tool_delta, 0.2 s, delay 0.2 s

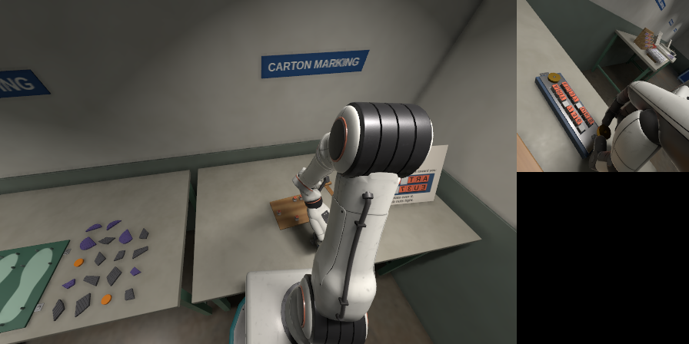R 277 766 325, 2 100 0, 59 -2 -81, 11, tips 25 43 154, 25 89 156, 9 63 91, -14 60 81, -31 58 74. Base. Camera 826, 0 74 67, 100 0 0

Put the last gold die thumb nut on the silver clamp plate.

R498502506500499502489t500503499i501497499m500500500r500500500l500500500
